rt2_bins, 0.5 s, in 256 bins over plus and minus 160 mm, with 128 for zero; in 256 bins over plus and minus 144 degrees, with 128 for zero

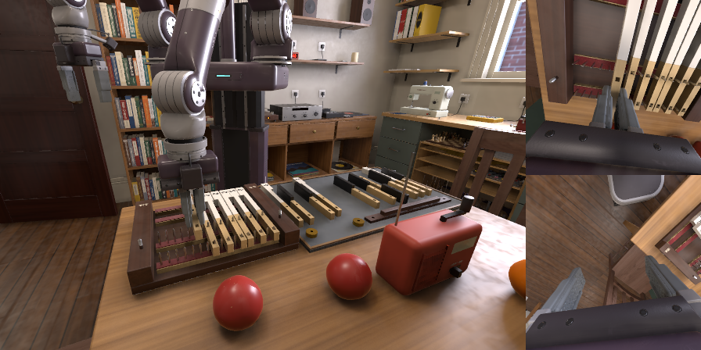R 348 -221 296, 0 0 -100, 0 100 0, 94. L 510 159 97, -1 0 -100, -62 78 1, 11. Base. Camera 861 391 341, -90 -25 -36, -27 96 1

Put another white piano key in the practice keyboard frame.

0 128 128 128 128 128 128 0 127 129 120 128 128 128 255 128 128 128
